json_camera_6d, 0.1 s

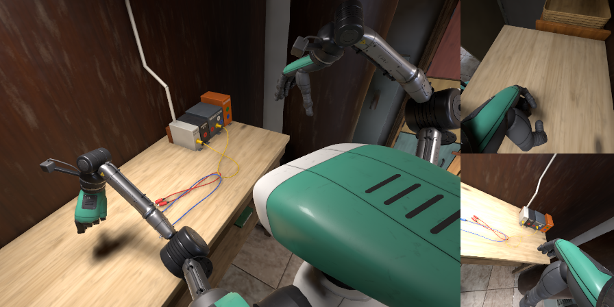R 167 -134 621, 7 79 61, -51 -49 70, 96, tips 15 -12 123, 21 106 124, 4 106 125, -13 107 122, -28 104 102. L -436 189 715, -39 40 83, -4 -91 42, 15, tips 17 -26 106, 17 -68 108, 6 -43 74, -10 -40 66, -21 -39 60. Base. Camera 678, -6 -79 -61
{"right": {"position": [0.167, -0.134, 0.621], "rotation": [-0.856, 0.357, -0.375, -0.514, -0.494, 0.702], "gripper": 0.096, "thumb": [0.015, -0.012, 0.123], "index": [0.021, 0.106, 0.124], "middle": [0.004, 0.106, 0.125], "ring": [-0.013, 0.107, 0.122], "little": [-0.028, 0.104, 0.102]}, "left": {"position": [-0.436, 0.189, 0.715], "rotation": [-0.918, -0.129, -0.376, -0.045, -0.907, 0.419], "gripper": 0.015, "thumb": [0.017, -0.026, 0.106], "index": [0.017, -0.068, 0.108], "middle": [0.006, -0.043, 0.074], "ring": [-0.010, -0.040, 0.066], "little": [-0.021, -0.039, 0.060]}, "base": [0.000, 0.000, 0.000]}

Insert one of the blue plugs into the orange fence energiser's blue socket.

{"right": {"position": [0.167, -0.134, 0.622], "rotation": [-0.856, 0.356, -0.376, -0.514, -0.494, 0.702], "gripper": 0.096, "thumb": [0.015, -0.012, 0.123], "index": [0.021, 0.106, 0.124], "middle": [0.004, 0.106, 0.125], "ring": [-0.013, 0.107, 0.122], "little": [-0.028, 0.104, 0.102]}, "left": {"position": [-0.435, 0.188, 0.716], "rotation": [-0.917, -0.130, -0.377, -0.044, -0.906, 0.421], "gripper": 0.015, "thumb": [0.017, -0.026, 0.107], "index": [0.017, -0.068, 0.108], "middle": [0.006, -0.043, 0.074], "ring": [-0.010, -0.040, 0.065], "little": [-0.021, -0.039, 0.060]}, "base": [-0.013, 0.024, 0.023]}
